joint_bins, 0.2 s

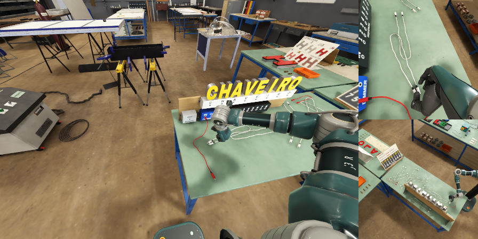R joints 87 63 -109 107 -116 78 6, 515 -322 104, 53 16 -83, -51 -72 -46, 10, tips 17 29 106, 17 65 108, 7 43 74, -10 40 66, -22 39 59. Torso joints 764. Base. Head -11 46. Camera 132 -21 666, 68 -14 -72, -20 -98 0

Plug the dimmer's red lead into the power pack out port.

119 123 130 114 159 128 175 28 128 128 128 128 128 128 128 128 128 128 128 128 128 128 128 130 128 128 128 128 128
